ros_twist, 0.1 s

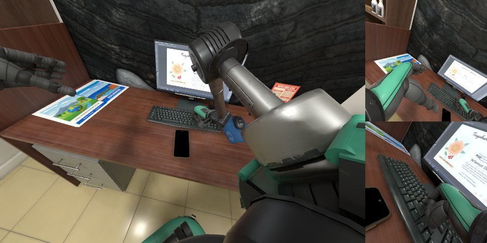R 522 -438 28, 39 -1 -92, 92 -3 39, 0, tips 21 44 80, 17 47 124, 6 44 74, -10 40 66, -22 39 59. L 481 14 389, 11 -86 -50, -99 -9 -7, 96, tips 15 12 123, 21 -106 124, 4 -106 125, -13 -107 122, -28 -104 102. Camera 137 -49 525, 56 -45 -70, -56 -83 9

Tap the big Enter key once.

right_twist: {linear: {x: 0.003, y: 0.005, z: 0.081}, angular: {x: 0.00, y: 0.00, z: 0.00}}
right_gripper: {position: 0.000}
right_thumb: {thumb_x: 0.000, thumb_y: 0.000, thumb_z: 0.000}
right_index: {index_x: 0.000, index_y: 0.000, index_z: 0.000}
right_middle: {middle_x: 0.000, middle_y: 0.000, middle_z: 0.000}
right_ring: {ring_x: 0.000, ring_y: 0.000, ring_z: 0.000}
right_little: {little_x: 0.000, little_y: 0.000, little_z: 0.000}
left_twist: {linear: {x: 0.000, y: 0.000, z: 0.000}, angular: {x: 0.00, y: 0.00, z: 0.00}}
left_gripper: {position: 0.096}
left_thumb: {thumb_x: 0.000, thumb_y: 0.000, thumb_z: 0.000}
left_index: {index_x: 0.000, index_y: 0.000, index_z: 0.000}
left_middle: {middle_x: 0.000, middle_y: 0.000, middle_z: 0.000}
left_ring: {ring_x: 0.000, ring_y: 0.000, ring_z: 0.000}
left_little: {little_x: 0.000, little_y: 0.000, little_z: 0.000}
